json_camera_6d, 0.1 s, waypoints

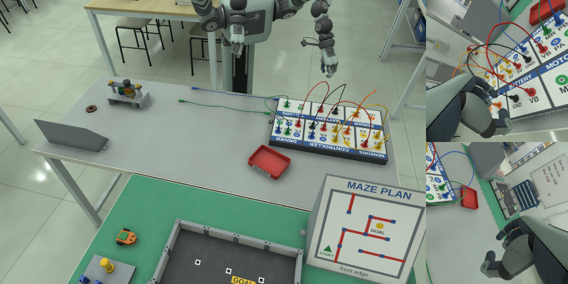R 100 -357 1183, -8 71 70, 1 71 -71, 14, tips 14 20 90, 14 58 92, 5 37 62, -8 34 55. L 493 -292 1256, 15 68 72, -18 -70 69, 14, tips 14 -21 90, 14 -58 92, 5 -37 62, -8 -34 55. Base. Camera 925, -5 -68 -73
{"right": {"position": [0.100, -0.357, 1.183], "rotation": [0.997, 0.051, 0.060, 0.006, 0.707, -0.708], "gripper": 0.014, "thumb": [0.014, 0.020, 0.090], "index": [0.014, 0.058, 0.092], "middle": [0.005, 0.037, 0.062], "ring": [-0.008, 0.034, 0.055]}, "left": {"position": [0.493, -0.292, 1.256], "rotation": [-0.973, 0.232, -0.015, -0.177, -0.699, 0.693], "gripper": 0.014, "thumb": [0.014, -0.021, 0.090], "index": [0.014, -0.058, 0.092], "middle": [0.005, -0.037, 0.062], "ring": [-0.008, -0.034, 0.055]}, "base": [0.000, 0.000, 0.000]}

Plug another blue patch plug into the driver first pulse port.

{"right": {"position": [0.058, -0.364, 1.214], "rotation": [0.988, 0.103, 0.118, 0.009, 0.716, -0.698], "gripper": 0.014, "thumb": [0.014, 0.020, 0.090], "index": [0.014, 0.058, 0.091], "middle": [0.005, 0.037, 0.062], "ring": [-0.008, 0.034, 0.055]}, "left": {"position": [0.491, -0.296, 1.259], "rotation": [-0.969, 0.242, 0.047, -0.142, -0.704, 0.696], "gripper": 0.014, "thumb": [0.015, -0.021, 0.090], "index": [0.014, -0.058, 0.092], "middle": [0.005, -0.037, 0.062], "ring": [-0.008, -0.034, 0.055]}, "base": [0.000, 0.000, 0.000]}
